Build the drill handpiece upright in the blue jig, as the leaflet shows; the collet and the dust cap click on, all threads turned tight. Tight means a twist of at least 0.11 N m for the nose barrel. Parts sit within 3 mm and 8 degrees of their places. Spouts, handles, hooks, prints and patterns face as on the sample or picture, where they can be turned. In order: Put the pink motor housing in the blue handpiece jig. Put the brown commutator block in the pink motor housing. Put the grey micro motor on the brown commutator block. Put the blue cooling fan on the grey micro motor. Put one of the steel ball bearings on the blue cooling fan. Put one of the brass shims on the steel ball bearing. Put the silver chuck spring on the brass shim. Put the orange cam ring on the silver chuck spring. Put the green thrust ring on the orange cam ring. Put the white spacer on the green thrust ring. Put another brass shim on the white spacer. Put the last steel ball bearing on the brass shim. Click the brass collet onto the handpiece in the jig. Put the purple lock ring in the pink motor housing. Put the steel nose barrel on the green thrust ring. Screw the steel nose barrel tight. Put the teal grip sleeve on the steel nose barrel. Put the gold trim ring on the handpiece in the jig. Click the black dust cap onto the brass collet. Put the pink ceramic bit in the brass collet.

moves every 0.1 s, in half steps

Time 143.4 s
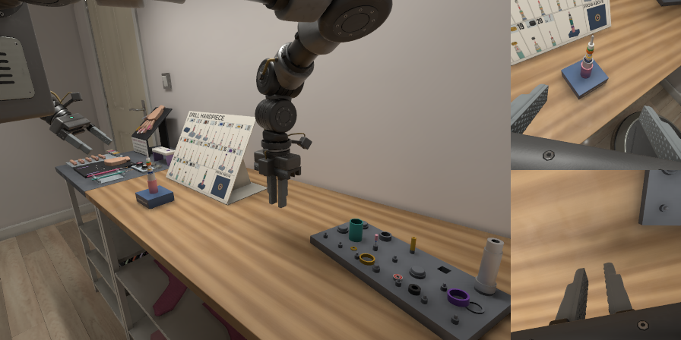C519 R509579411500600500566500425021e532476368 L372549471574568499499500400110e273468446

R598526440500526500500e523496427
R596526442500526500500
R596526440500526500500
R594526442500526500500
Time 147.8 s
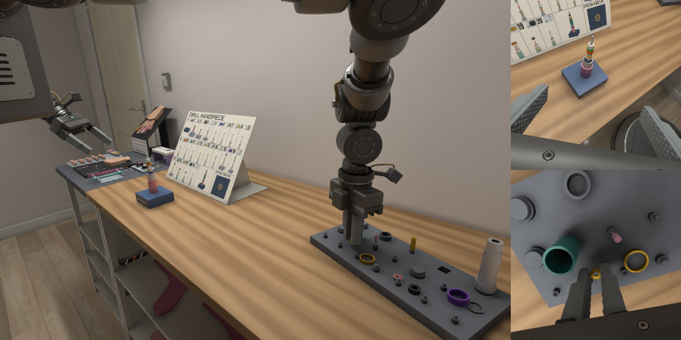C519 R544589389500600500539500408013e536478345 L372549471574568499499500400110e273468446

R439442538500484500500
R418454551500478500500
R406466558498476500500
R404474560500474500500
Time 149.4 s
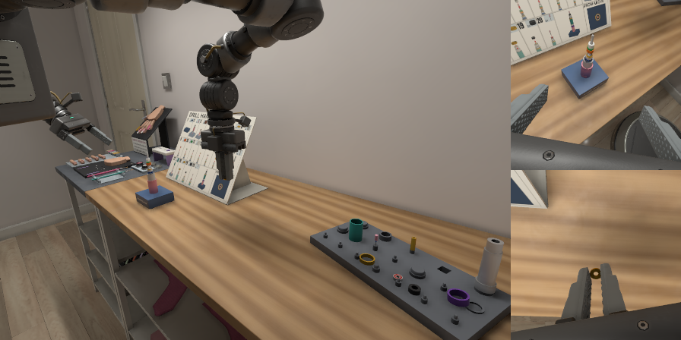C519 R471567435500600500588500453013e515471398 L372550471574568499499500400110e273468446

R402476560500474500500
R404478560500474500500
R404478558500474500500e415486567
R404476558502474500500e411480565
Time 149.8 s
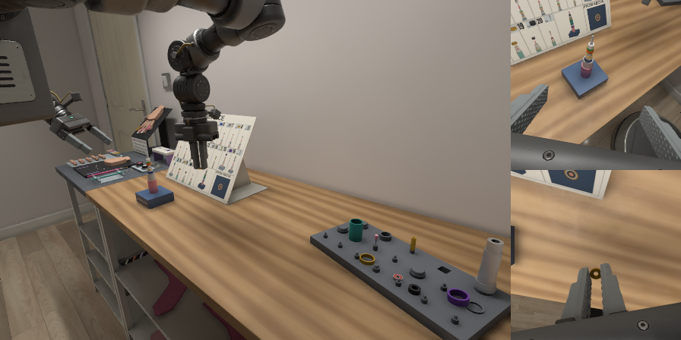C519 R452562447500600499595500469013e499469413 L372550471574568499499500400110e273468446

R404476558502474500500
R402476560500474502500
R402478560500476502500
R404476560500476500500
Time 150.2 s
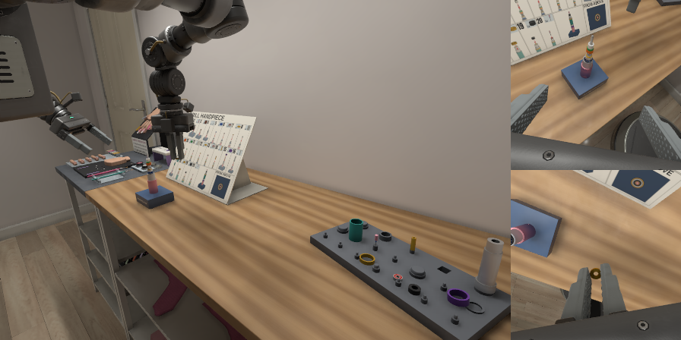C519 R433557459500600499599500486013e480466423 L372550471574568499499500400110e273468446

R404478558502474500500
R406478558502474500500e387482528
R408478557502476500500e387478524
R418478551500478500500
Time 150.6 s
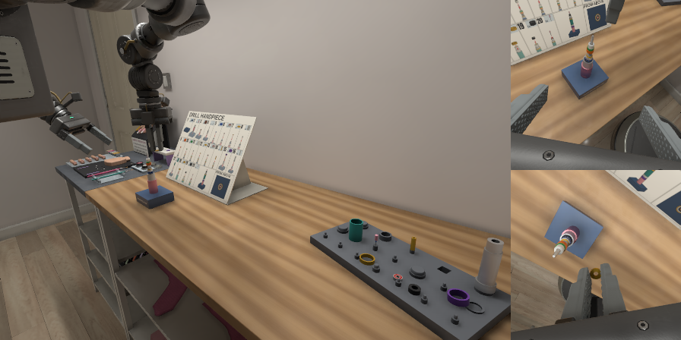C519 R415553470500600500600500503013e458463430 L372549471574568499499500400110e273468446

R434484540500482500500
R453490528502488500500
R473494517502492500500
R486496509
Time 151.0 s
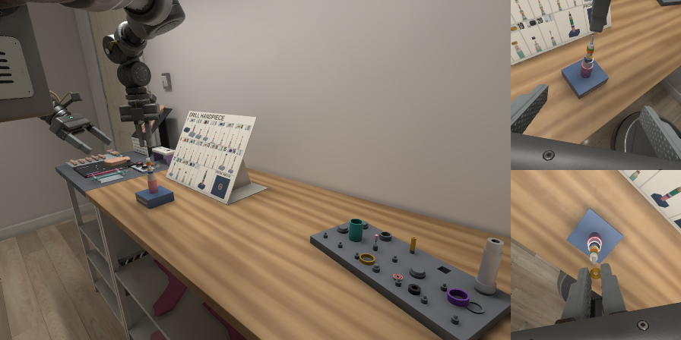C519 R406551475500600500599500511013e443462431 L372549471574568499499500400110e273468446

R494498504
hold
hold
R500508500
R500518500
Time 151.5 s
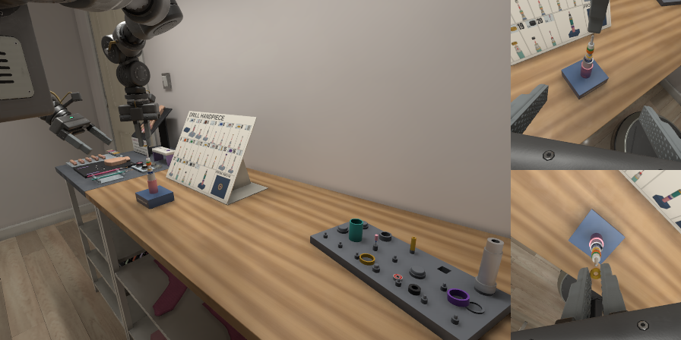C519 R405551476500600500599500511013e442462431 L372549471574568499499500400110e273468446

R500526500
R500526500
R500522500
R500514498
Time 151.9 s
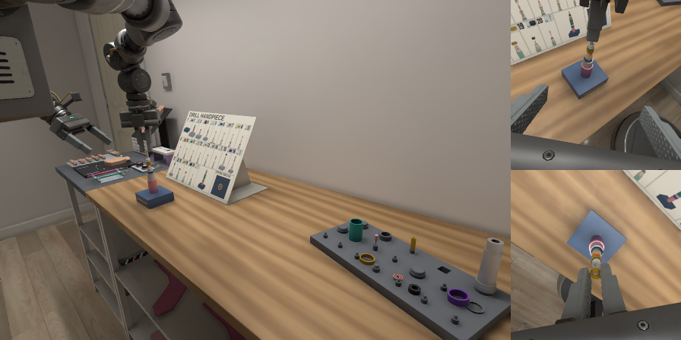C519 R405556476500600500599500511013e441466431 L372549471574568499499500400110e273468446

R500508498
R502502500
hold
hold
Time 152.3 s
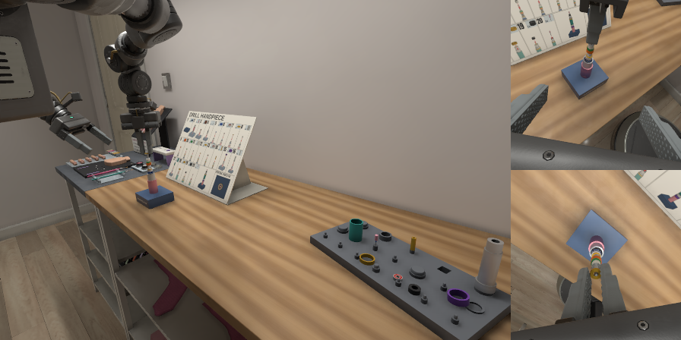C519 R405557476500600500599500511013e441467431 L372549471574568499499500400110e273468446

hold
R500510498
R500520498
R500526500
R500520502
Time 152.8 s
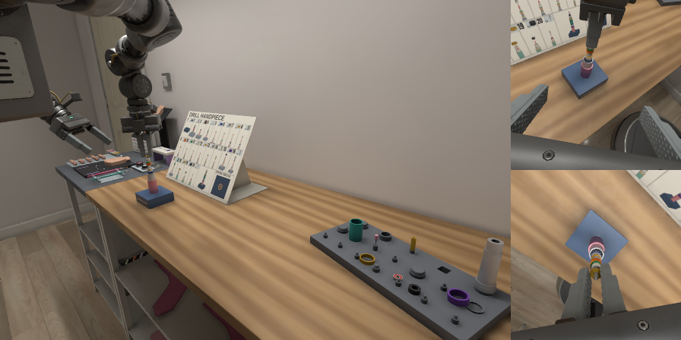C519 R405560476500600500599500511013e440469431 L372549471574568499499500400110e273468446

R500512500
hold
hold
R500502500500500500510
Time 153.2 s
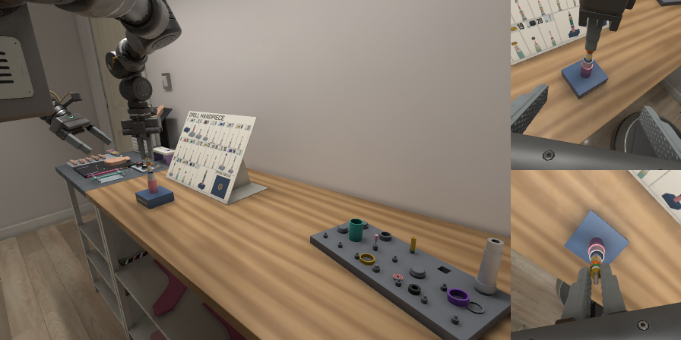C519 R405562476500600500599500511013e440470431 L372549471574568499499500400110e273468446

R500502500500500500507
hold
hold
R500496500
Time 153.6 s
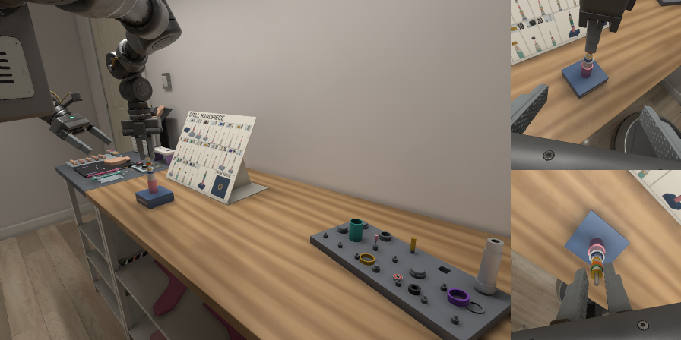C519 R405562476500600500599500512020e440470431 L372550471574568499499500400110e273468446

R502486498
R502474498
R504456498
R506442494
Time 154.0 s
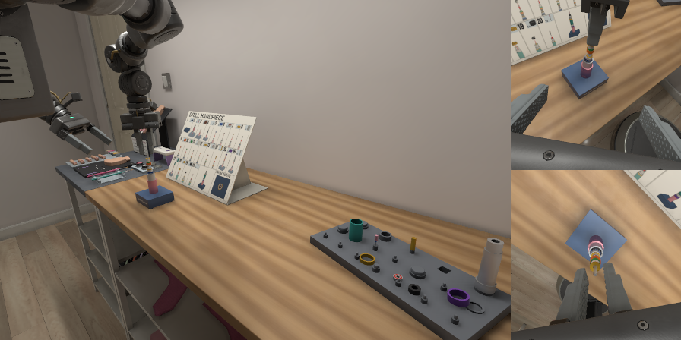C519 R406556476500600500599500511020e442467431 L372549471574568499499500400110e273468446

R527442481500502500500
R549456464500504500500e576448493
R574478447498508500500e601456488
R589498435498508500500e609476482
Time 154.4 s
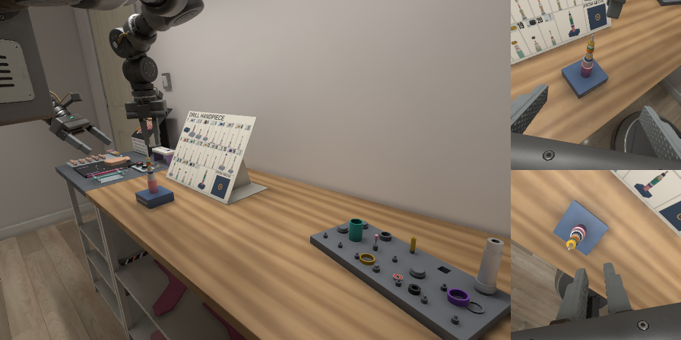C519 R416548468500600500600500508020e455458430 L372549471574568499499500400110e273468446

R593514431498508500500e617498476
R593522431500508500503e613510470
R591522431500510500500e609510464
R591520431498510500500e602508460
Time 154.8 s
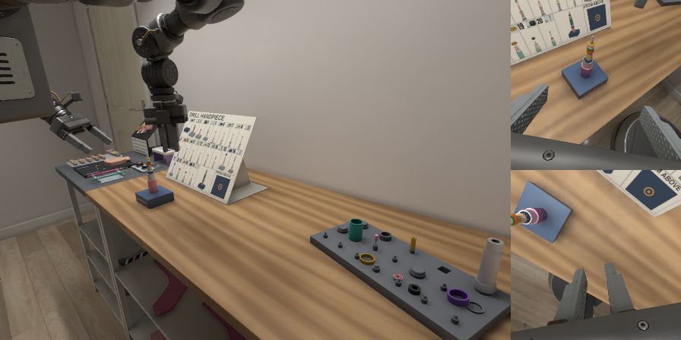C519 R434552454500600501600500502023e477458424 L372549471574568499499500400110e273468446

R593520431498508500500e600510454
R593520431498508500500e594510450
R593522431500508500500e592510443
R593522431500508500500
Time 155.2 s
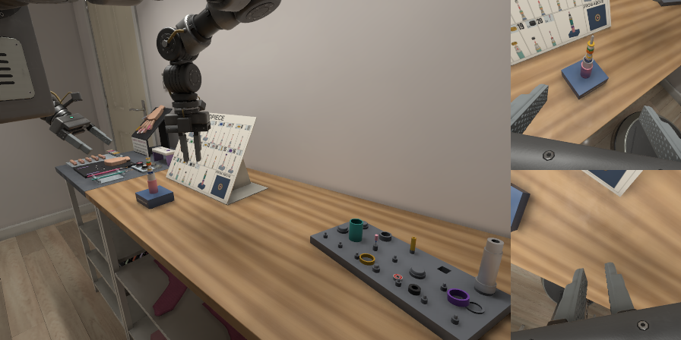C519 R452557441500600500600500496023e497460414 L372549471574568499499500400110e273468446

R593520433500508500500
R591520433498508500500
R593522431498510500500
R593522431500510500500e575510415
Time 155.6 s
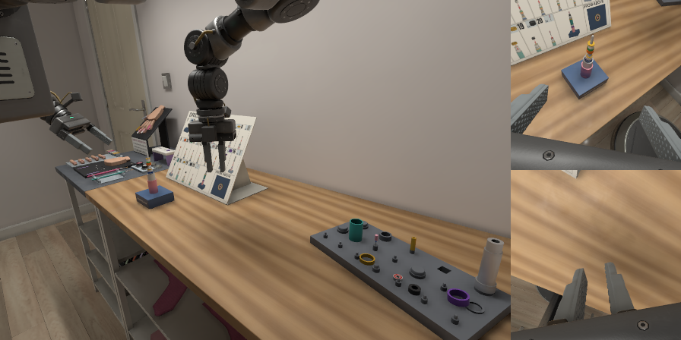C519 R470561427500600500600500490023e513463399 L372549471574568499499500400110e273468446

R593520431500508500500e569508411
R593520433500508500500e562510408
R593520431500508500500e558512402
R593520431500508498500
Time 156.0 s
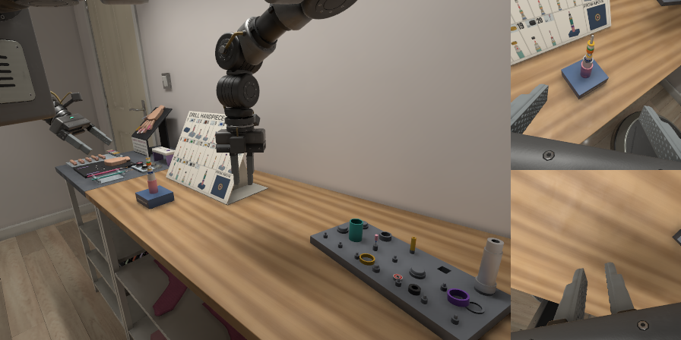C519 R489565414500600500599500485023e526465381 L372550471574568499499500400110e273468446

R591520433500508500500
R591522431498510500500
R593522433500510500500
R593520433500508498500
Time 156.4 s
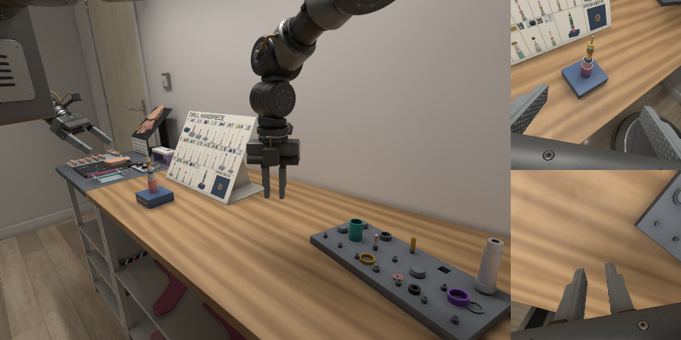C519 R507569400499600500598501479023e535468359 L372549471574568499499500400110e273468446

R591520433500508498500
R591520431500508500500
R593520431500510500500
R593520433500510500500
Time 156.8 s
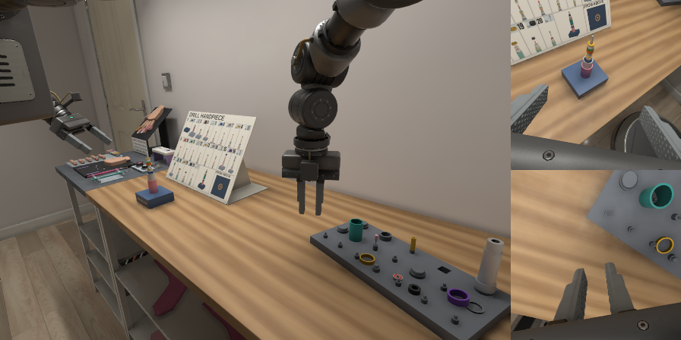C519 R525573387500600500596500473023e537470339 L372549471574568499499500400110e273468446

R593522431500510498500
R593522433500508498500
R593520431500508500500
R591522433500508500500
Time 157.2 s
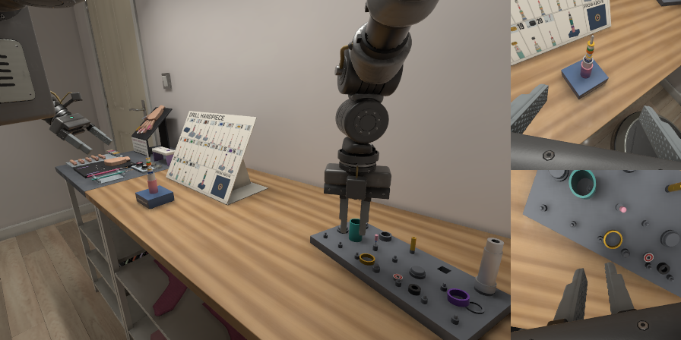C519 R543577373499600500595501467023e537471326 L372549471574568499499500400110e273468446

R585528435500508500500
R578536441500508498500
R560540456
R539540473500504498500
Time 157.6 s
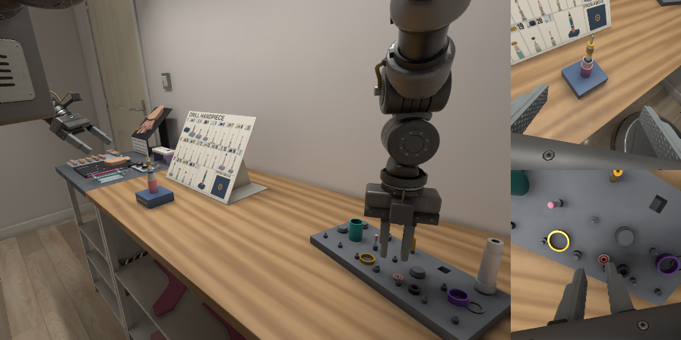C519 R557585363500600500593500463023e536472323 L372549471574568499499500400110e273468446

R518530489
R506520496
R500510498
R498504500500500500500
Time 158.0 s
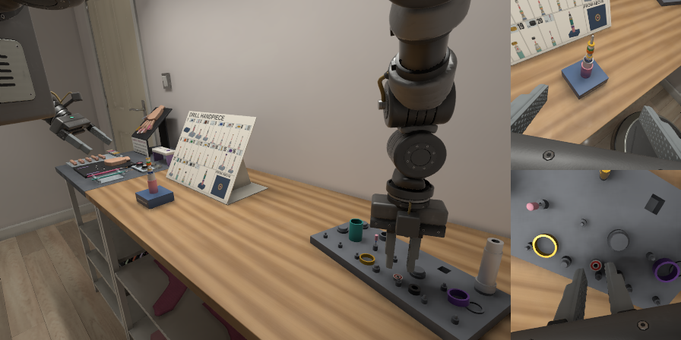C519 R559588362500600500593500462023e537473326 L372549471574568499499500400110e273468446

hold
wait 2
R500506500
R500516500
R500524500
